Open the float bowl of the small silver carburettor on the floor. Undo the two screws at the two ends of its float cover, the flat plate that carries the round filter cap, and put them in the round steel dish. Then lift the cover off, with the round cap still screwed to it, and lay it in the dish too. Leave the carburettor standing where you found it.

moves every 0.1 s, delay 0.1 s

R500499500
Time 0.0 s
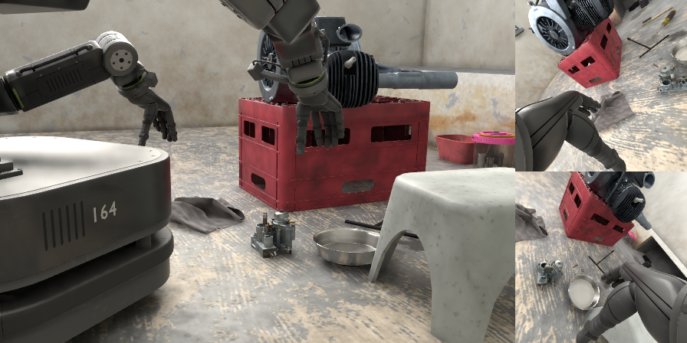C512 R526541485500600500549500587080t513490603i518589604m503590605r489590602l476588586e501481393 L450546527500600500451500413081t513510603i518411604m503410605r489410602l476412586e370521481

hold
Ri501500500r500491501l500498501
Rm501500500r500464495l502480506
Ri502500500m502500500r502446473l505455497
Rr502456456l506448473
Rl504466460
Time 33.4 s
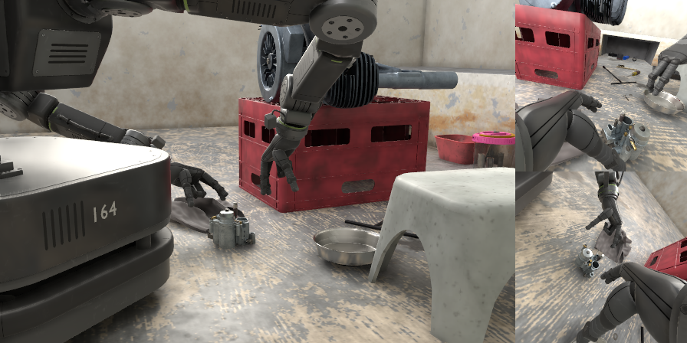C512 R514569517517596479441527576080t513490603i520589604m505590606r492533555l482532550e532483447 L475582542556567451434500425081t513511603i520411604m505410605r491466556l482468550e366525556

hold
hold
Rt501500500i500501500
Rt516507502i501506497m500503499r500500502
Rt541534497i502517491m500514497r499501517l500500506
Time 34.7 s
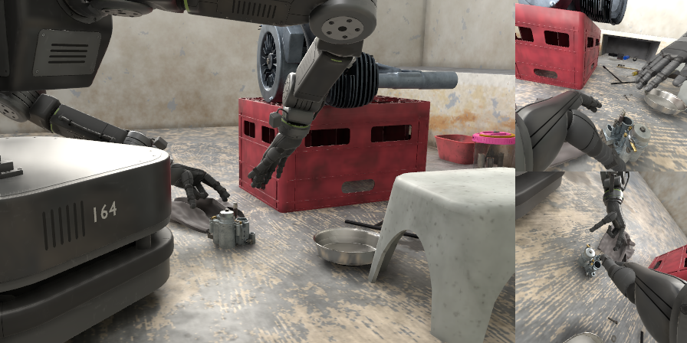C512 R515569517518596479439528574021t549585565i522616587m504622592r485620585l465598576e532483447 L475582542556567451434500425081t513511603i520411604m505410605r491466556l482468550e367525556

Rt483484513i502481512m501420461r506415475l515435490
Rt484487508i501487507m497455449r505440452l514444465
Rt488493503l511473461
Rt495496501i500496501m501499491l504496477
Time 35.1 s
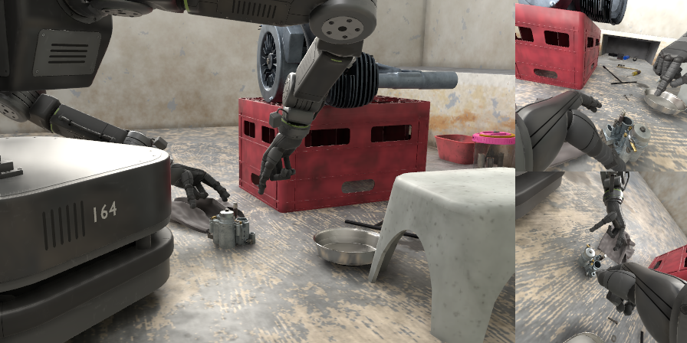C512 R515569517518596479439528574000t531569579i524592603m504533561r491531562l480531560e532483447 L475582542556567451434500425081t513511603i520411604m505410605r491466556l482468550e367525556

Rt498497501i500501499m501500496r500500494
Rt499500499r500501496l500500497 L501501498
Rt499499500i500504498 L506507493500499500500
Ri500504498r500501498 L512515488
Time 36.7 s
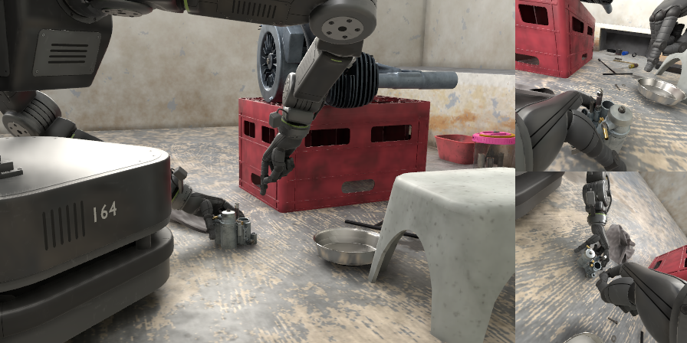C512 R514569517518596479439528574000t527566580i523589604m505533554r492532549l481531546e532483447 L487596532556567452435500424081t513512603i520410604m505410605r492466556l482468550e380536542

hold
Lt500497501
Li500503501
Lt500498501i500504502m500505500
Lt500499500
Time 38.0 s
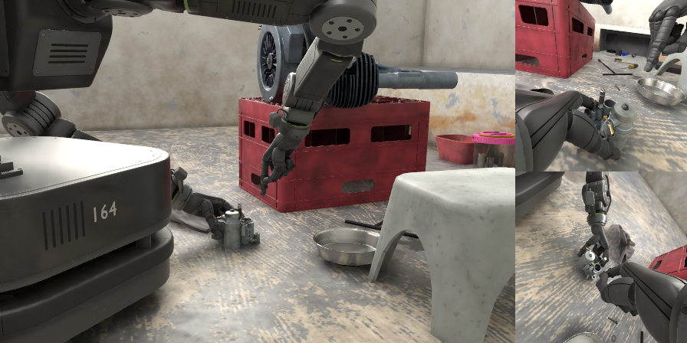C512 R515569517518596479439528574000t527566580i523589604m505533554r492532549l481531546e532483447 L487596532557567452435500424065t512495606i519418606m507416606r492466553l483467548e379536542

Lr500500498l500500498
hold
Lt501478500r500500498l500500498
hold
R497502500500499500500
R492507500500498500500 Lr500499498l500499499
R487512500500497500500
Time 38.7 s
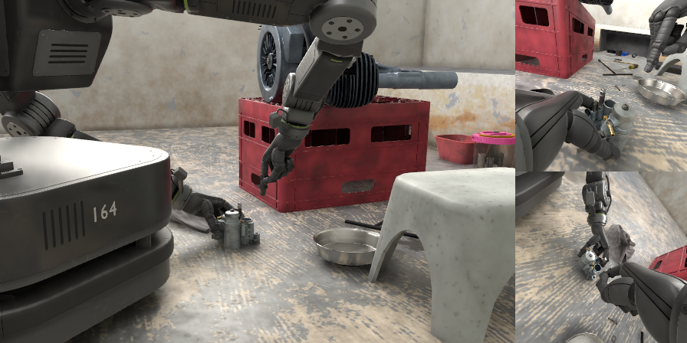C512 R514569517518596479438528574000t527566580i523589604m505533554r492532549l481531546e532483447 L487596532557567452435501424065t512496606i519419606m507417606r492466550l482467544e379536541

R484516500500496500500
R483519501
R484522501500498500500
R487522501
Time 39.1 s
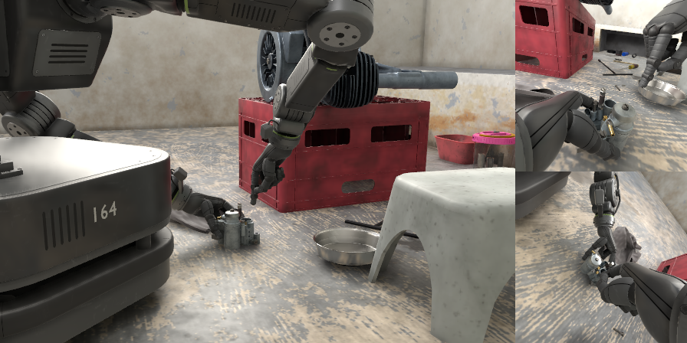C512 R509575517518596479436528571000t527566580i523589604m505533554r492532549l481531546e532486450 L487596532557567452435501424065t512496606i519419606m507417606r492465548l482466544e379536541

R491521500501499500500 Li501515502r500499499l500499499
R494516500
hold
hold
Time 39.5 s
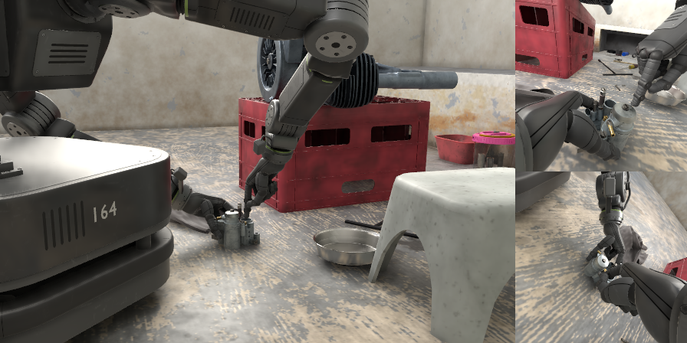C512 R506582517518596480435527571000t527566580i523589604m505533554r492532549l481531546e531490454 L487596532557567452435501424066t512496606i519419607m507417606r492465547l482465543e379536541

hold
hold
R500501500e500498504 Lt502477500m497523498r499499499
R500504500
R500506500
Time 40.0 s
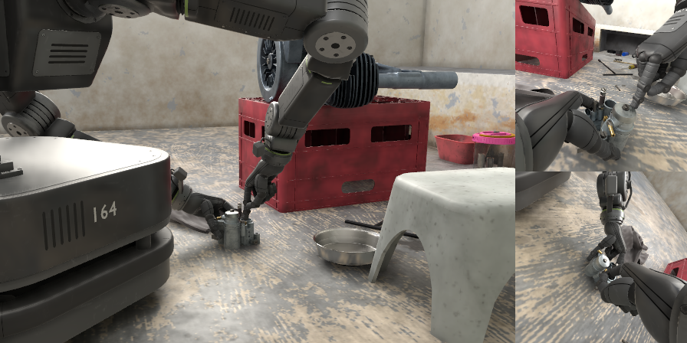C512 R506583517518596480435527571000t527566580i523589604m505533554r492532549l481531546e531490454 L487596532557567452435501424066t512496606i519419607m507417606r491464547l482465543e379536541

R500505500
R500503500
Ri501504497
Ri501504497
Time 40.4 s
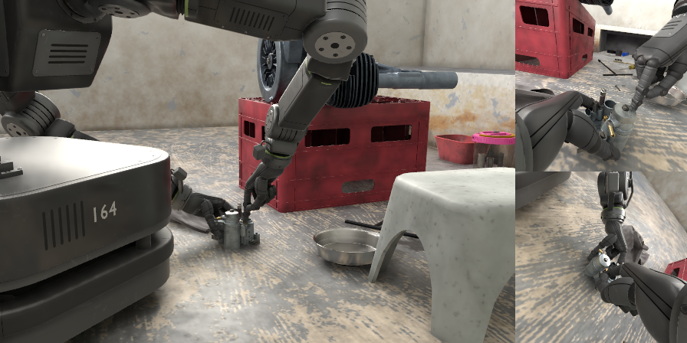C512 R506584518518596481434526571000t527566580i524588604m505533554r492532549l481531546e531490455 L487596532557567452435501424066t512496606i519419607m507417606r491464547l482465543e379537541

R500503499499500499500i500505496
hold
R500503499i500505495
Ri500505496
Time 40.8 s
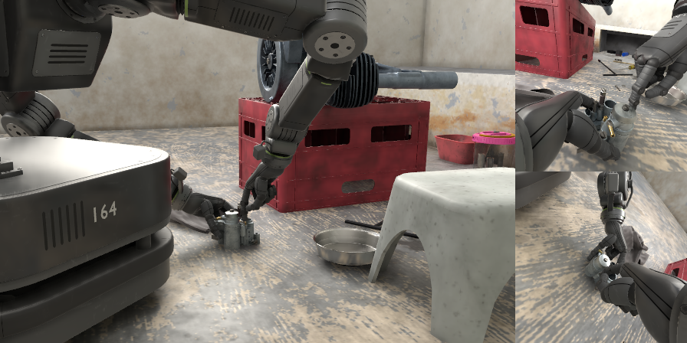C512 R506584518518597481434526571000t527566580i524590602m505533554r492532549l481531546e531490455 L487596532557567452435501424066t512496606i519419607m506417606r491464547l482465543e379537541

R500501500i500506497
Ri500505498 Lt503477500i501515501m496524497
Ri501507497
Ri500501500
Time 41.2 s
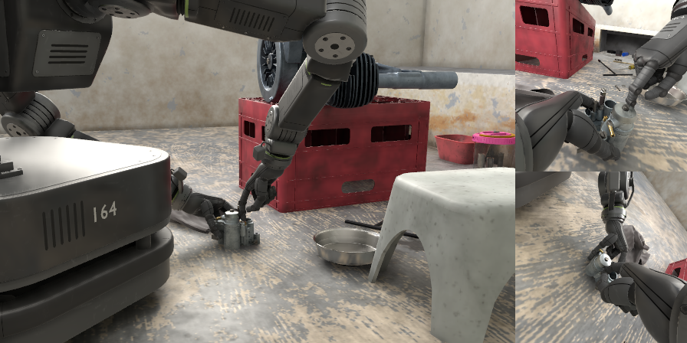C512 R506584518518596480434527570000t527566580i524593600m505533554r492532549l481531546e530490455 L487596532557567452435501424065t512496606i519420607m506417606r491464547l482465543e379537541

Ri500501501
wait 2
R500501499i501501501
R500502499i501502500
hold
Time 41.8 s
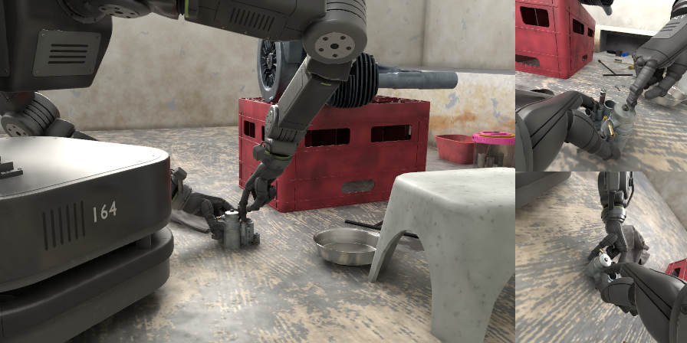C512 R506584518518596480434527571000t527566580i524593602m505533554r492532549l481531546e530490455 L487596532557567453435501424065t512496606i519421606m505417606r491464547l482465543e379537541

Ri500501500
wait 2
R502502503499491499500
R504502507499481499500 Lt504478500i502513502
R505502511499473499500
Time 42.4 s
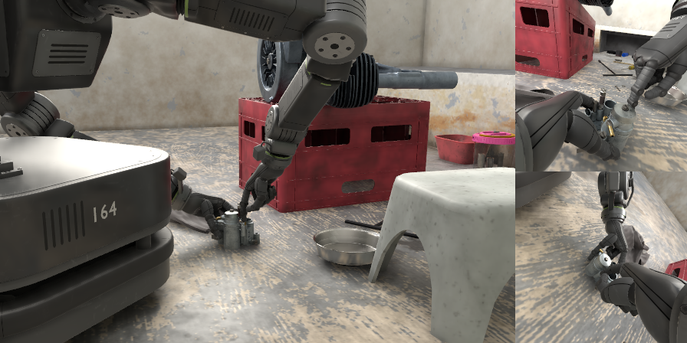C512 R506584518518596481433527569000t527566580i524592602m505533554r492532549l481531546e530490456 L487596532557567453435501424065t512496606i519421606m505417606r491464547l482465543e379537541

R504502512499471499500
R504503512500470499500
R502502514500469499500
R501502517500462498500
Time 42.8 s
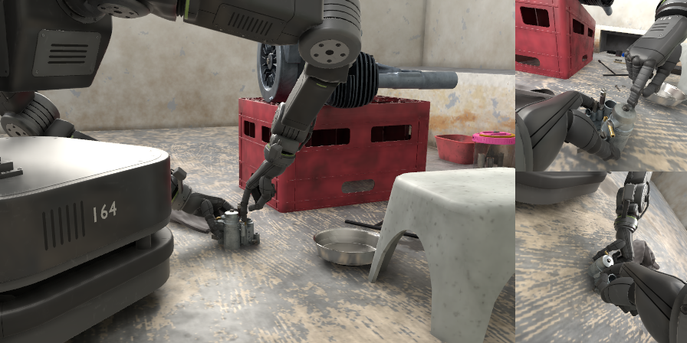C512 R508584522523596487415526545000t527566580i523592602m505533554r492532549l481531546e529492461 L487596532557567453435501424065t512496606i520420607m505417606r491464547l482465543e379537541

R499501520499455498500i501502499e487506536
R496501522500450498500e484507542
R493501522500448498500e482505542
R489501520500447498500e481505539
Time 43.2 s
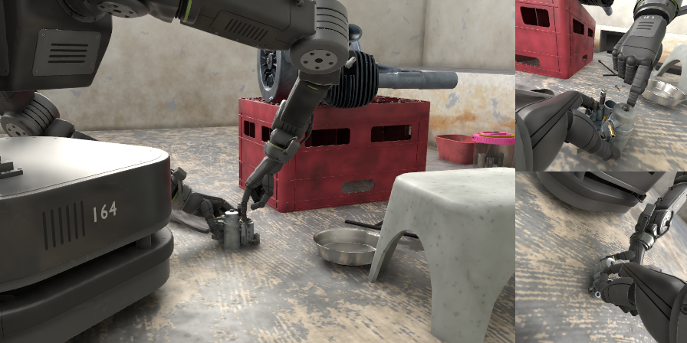C512 R508584528526596500404526500000t527566580i524592602m505533554r492532549l481531546e526495471 L487596532557567453435501424065t512496606i520420607m505417606r491464547l482465543e379537541

R486501519500447498500e480504537
R483501516500447499500i501501499e480503534
R482501514500447499500e481501530
R479501511501447499500e482495530
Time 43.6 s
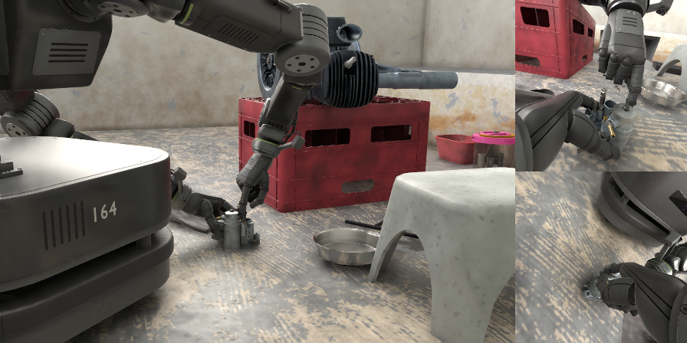C512 R503584536522596516421527445000t527566580i524592602m505533554r492532549l481531546e519496483 L487596532557567453435501424065t512496606i520420607m505417606r491464547l482465543e379537541

R480501508501450499500i502501500e484491526
R485501505500464499500
R492501502500481499500
hold
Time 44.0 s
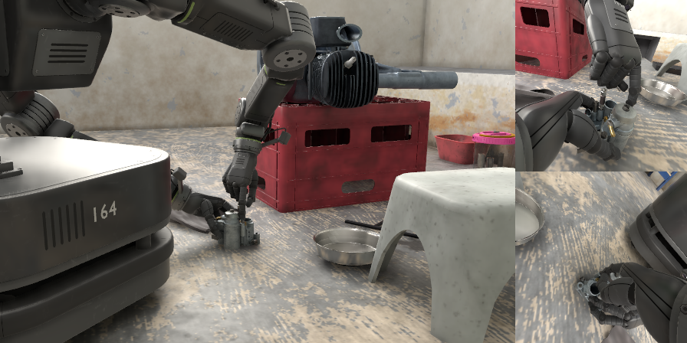C512 R497584539510596525463527411000t527566580i524593601m505533554r492532549l481531546e514494492 L487596532557567453435501424065t513496606i520420607m505417606r491464547l482465543e379537541

hold
hold
R504496499501507500500
R508492498501517500500
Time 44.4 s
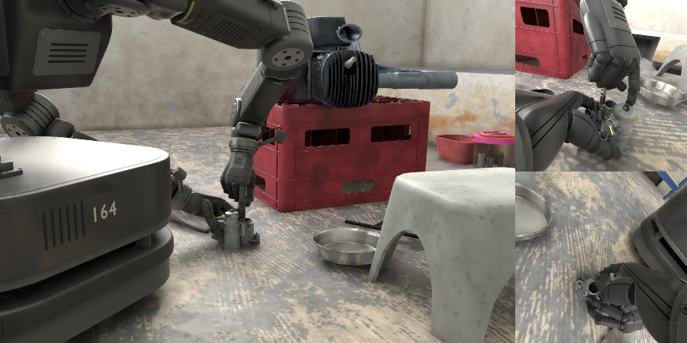C512 R496584539509596525468527409000t527566580i525593601m505533554r492532549l481531546e513494493 L487596532557567453435501424065t513496606i520420607m505417606r491464547l482465543e379537541

R516491494501535500500i500499501
R521493491501551500500e518496477
R523496485500562500500i499499500
R522498482500566500500 Lt501478500m498523498
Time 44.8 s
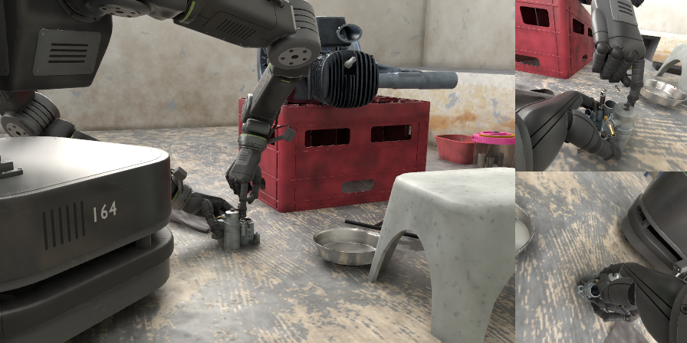C512 R500582538517596522440528425000t527566580i525593602m505533554r492532549l481531546e517493488 L487596532557567452435501424065t514496606i520420607m505418606r491464547l482465543e379537541

R518499477500566500500
R514499474500566500500e522493455
R508499471500566500500e520489455
R502499470500567500500e517486456
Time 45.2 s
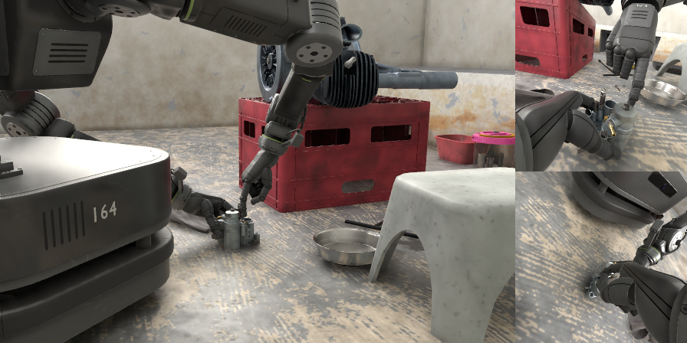C512 R507582530528596503405528488000t527566580i525592602m505533554r492532549l481531546e525492474 L487596532557567452436501424065t514496606i520420607m505418606r491464547l482465543e379536541

R496500470501567501500e514485458
R490499472501567501500e510494458
R484499474501566501500e506506456
R479499478500567501500
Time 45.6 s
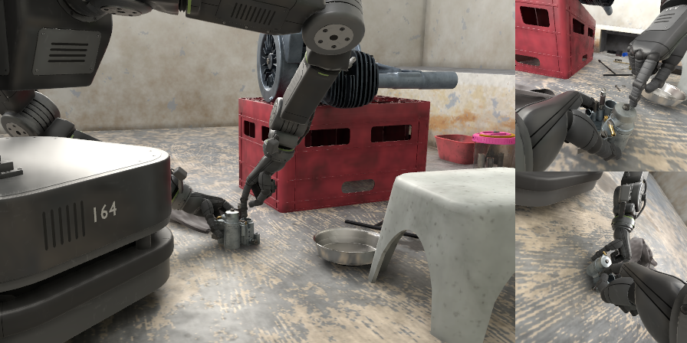C512 R507582519523596483425529559000t527566580i525592602m505533554r492532549l481531546e530487459 L487596532557567453436501424065t514496606i520420607m505418606r491464547l482465543e379536541

R476499483501567501500 Lt500478500
R474499488501567500500
R472501493501567500500
R473502498501564499500
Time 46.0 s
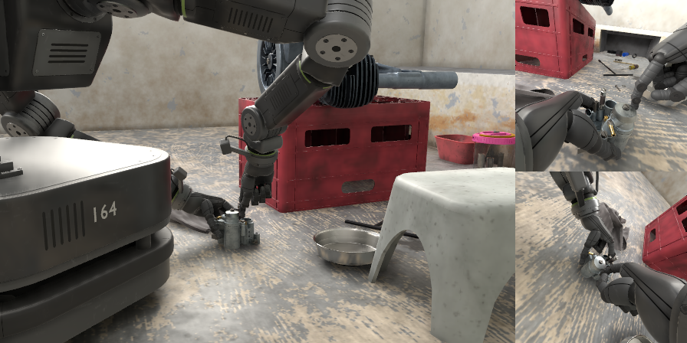C512 R499582512503596471488529595000t527566580i525592602m505533554r492532549l481531546e531492447 L487596532557567453436501424065t513496606i520420607m505418606r491464547l482465543e379537541

R481502501501546499500
R489501502501525499500
hold
hold
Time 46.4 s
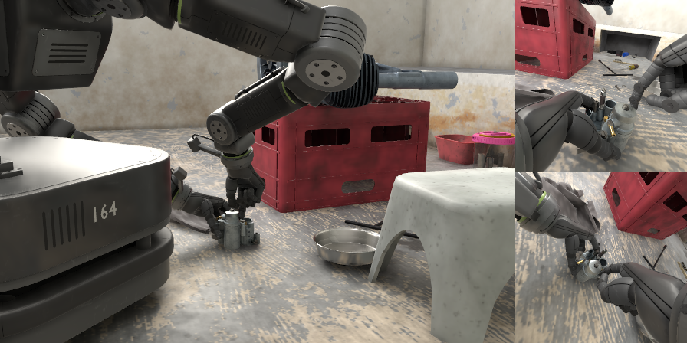C512 R491582512488596475543528586000t527566580i525592602m505533554r492532549l481531546e528500448 L487596532557567453436501423065t513496606i520420607m505418606r491464547l482465543e379536541

R500499500
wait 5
R500500499
R500501498
hold
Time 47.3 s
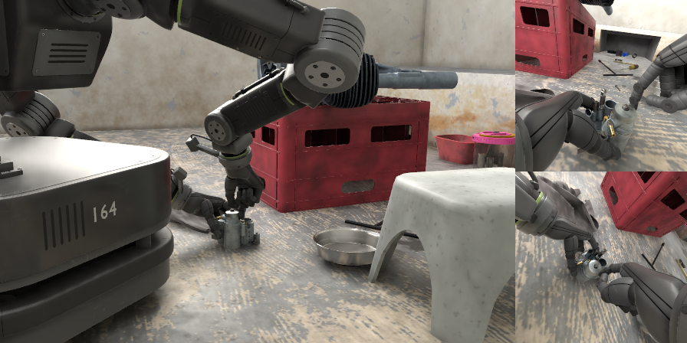C512 R491582512488596475544528585000t527566580i525592602m505533554r492532549l481531546e528501448 L487596532557567453436501423065t513496606i520420607m505418606r491464547l482465543e379537541

R500501499
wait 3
R500500500
R500501500
R500503500
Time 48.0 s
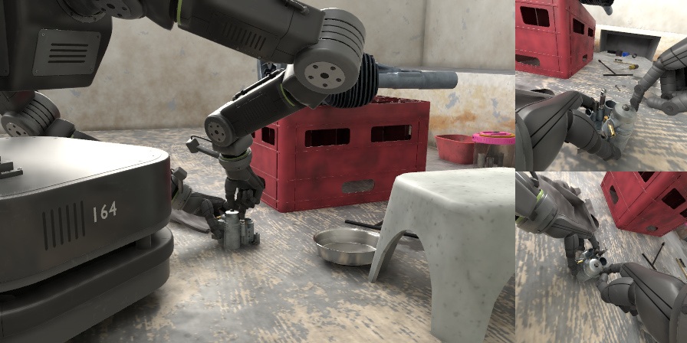C512 R491583512488596475544528585000t527566580i525592602m505533554r492532549l481531546e528501448 L487596532557567453436501423065t513496606i520420607m505418606r491464547l482465543e379537541

R500504500
R500504500
R500502499
R500502499i499500500e501498503
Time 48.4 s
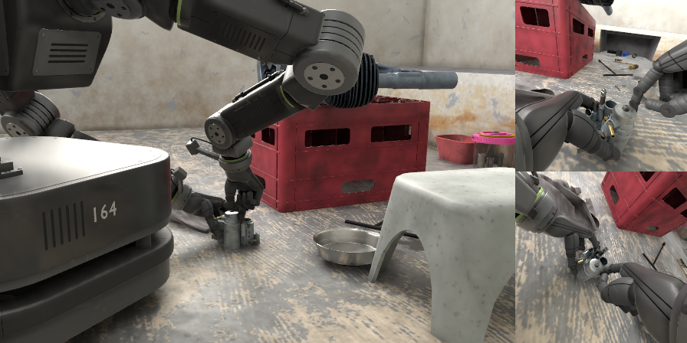C512 R491584512488596476544527585000t527566580i525591602m505533554r492532549l481531546e528501448 L487596532557567453436501424065t512496606i520420607m506418606r491464547l482465543e379537541

hold
hold
Ri499502500
hold
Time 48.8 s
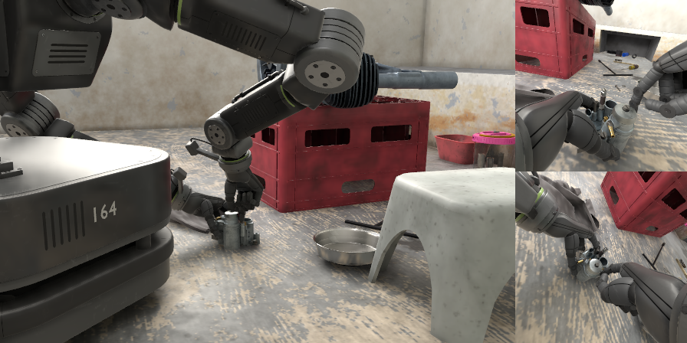C512 R491584512488596476544527586000t527566580i524591602m505533554r492532549l481531546e528501449 L487596532557567453436501424065t511496606i520420607m506418606r491464547l482465543e379537541

Ri499501500
R501502500i499502500
Li500513501m498523498
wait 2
R501502500
hold
Ri499504498
R500502500 Lt504478500m498524498
hold
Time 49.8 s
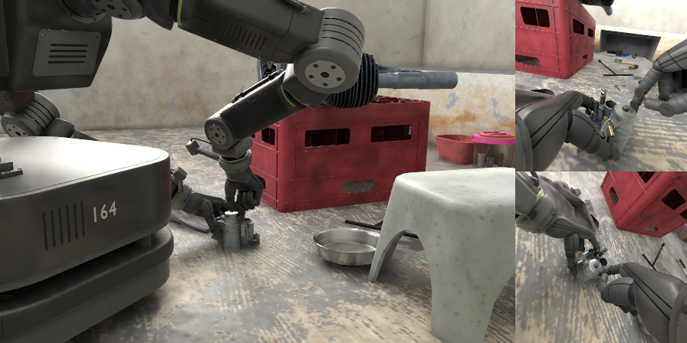C512 R491584512488596477544526586000t527566580i524591603m505533554r492532549l481531546e528501449 L487596532557567453436501423064t511496606i520421607m506417606r491464547l482465543e379537541

Ri500504498
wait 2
R501501500i501503498
R501502500
hold
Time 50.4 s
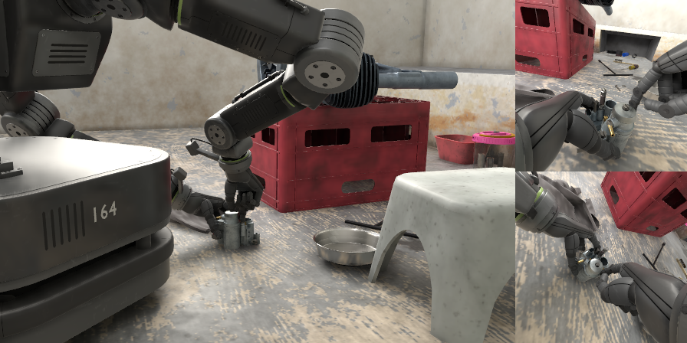C512 R491584512488596476544527586000t527566580i523592601m505533554r492532549l481531546e528501449 L487596532557567453436501424064t513495606i520421607m506418607r491464547l482465543e379537541

Ri501502499
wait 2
R508501499499482500500
R516500499499463500500
R523500500499449500500
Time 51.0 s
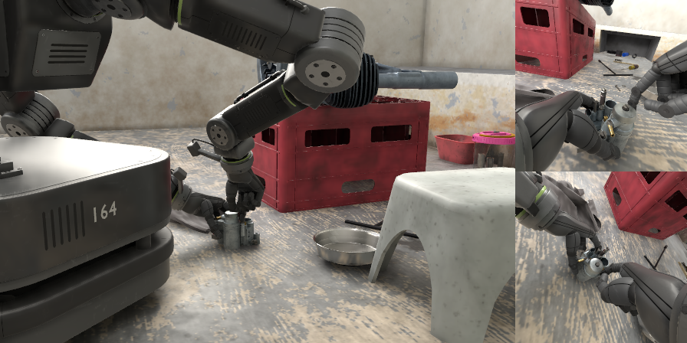C512 R492584512490596475536527589000t527566580i524592601m505533554r492532549l481531546e528501449 L487596532557567453436501424064t512495606i520421607m506418607r491464547l482465543e379537541

R524500503499445500500e507474503
R523501507499444500500i501503500
R522500511500444500500i501502500
R520500516500444500500
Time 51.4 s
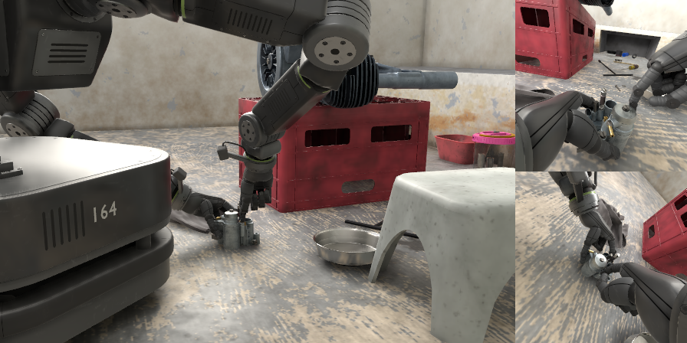C512 R500584513507596473475528593000t527566580i524593601m505533554r492532549l481531546e531493448 L487596532557567453436501424064t512495606i520421607m506417607r491464547l482465543e379537541

R518500519500444500500i502502500
R515500521500444500500
R511501523500444500500
R506501524499444500500i501503499
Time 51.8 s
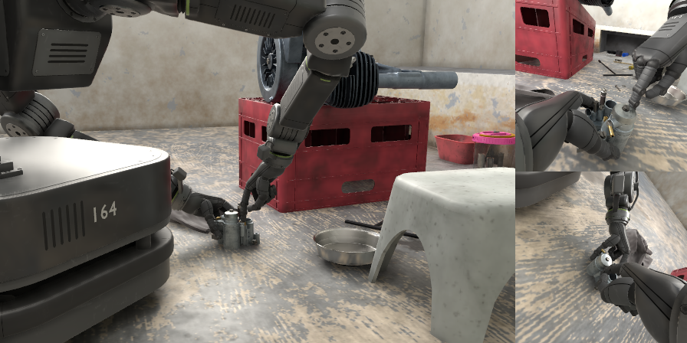C512 R507584519522596484424527559000t527566580i525594602m505533554r492532549l481531546e530489458 L487596532557567453436501424064t512495606i520421607m506417607r491464547l482465543e379537541

R501501525499444499500e486513540
R497501524500443499500i500503499e484511544
R493501524500443499500i500502499e482508543
R490501522500443499500e480508543
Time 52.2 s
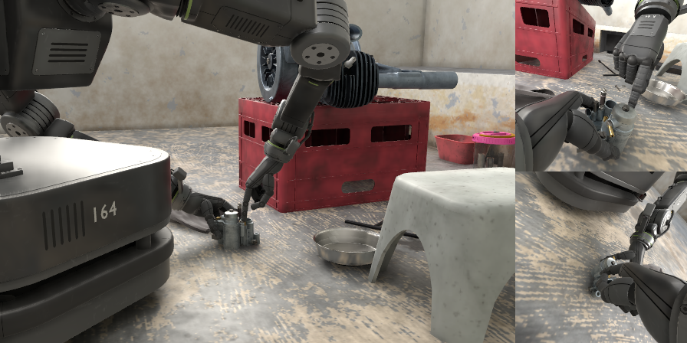C512 R508584528527596500404527500000t527566580i524593602m505533554r492532549l481531546e527493470 L487596532557567453435501424064t512495606i520421607m506417607r491464547l482465543e379537541

R486501521500444499500e479506540
R483501518500444499500i501502499e479504536
R480501516500444499500e479502533
R478501512500443498500i502503498e480500530 Lt505479500i499513501
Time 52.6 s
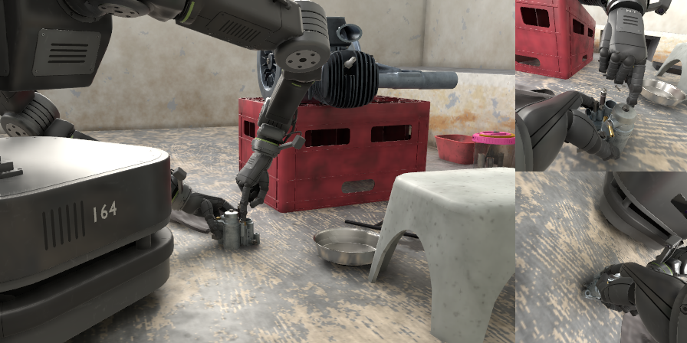C512 R503584536521596517423527441000t527566580i524593602m505533554r492532549l481531546e520495483 L487596532557567453435501424064t512495606i520421607m506417607r491464547l482465543e379537541

R478501508500446499500e482499526
R484501504500462499500
R492501502501480499500i502502499
R497501500501493499500
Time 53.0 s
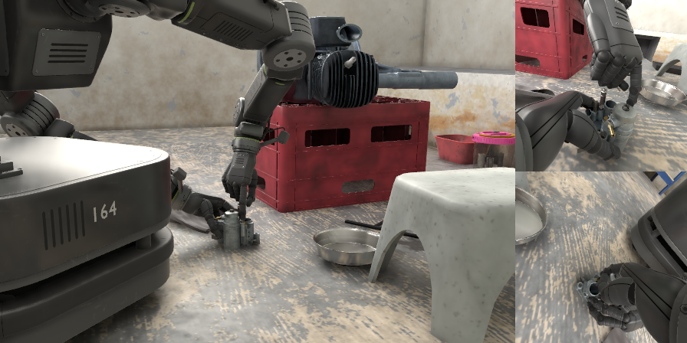C512 R496584539509596525466527410000t527566580i524593602m505533554r492532549l481531546e514494492 L487596532557567453435502424063t513495606i520421607m506418607r491464547l482465543e379537541

hold
hold
R504496499500507500500
R508492498500517500500i501501499
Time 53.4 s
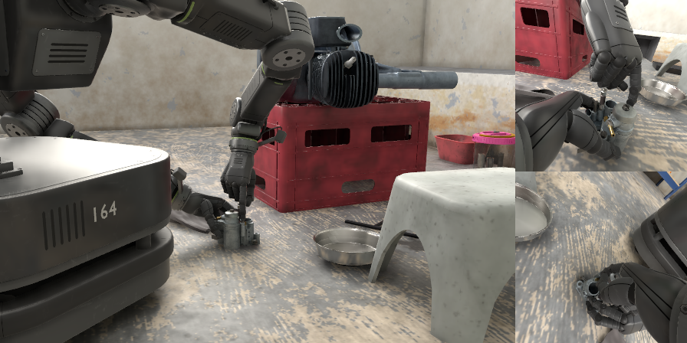C512 R496584539509596526468527409000t527566580i524593602m505533554r492532549l481531546e514494492 L487596532557567453436502424063t513496606i520421607m506418607r491464547l482465543e379537541

R516491494501536500500
R521493491501551500500i499500500e518497476 Lt501479500
R523496485501562500500i499499501e522497467
R522498482500565500500e522496463
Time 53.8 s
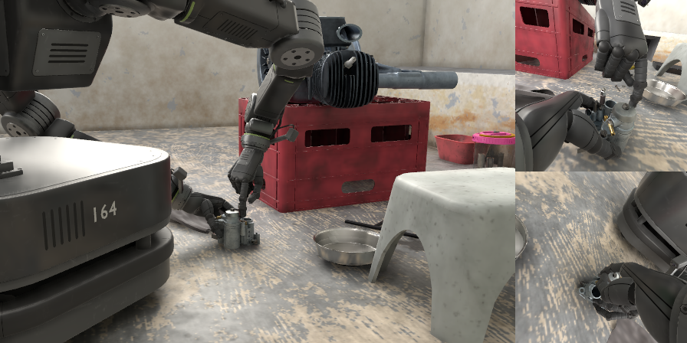C512 R502582537519596520433528431000t527566580i525594601m505533554r492532549l481531546e518493487 L487596532557567453435501424063t514495606i519421607m505418607r491464547l482465543e379536541

R517499477500566500500e523495457
R513499474500566500500e522492453
R508499472500567500500e520490451 Lt500479500i501512502
R503499470500567501500e517488452
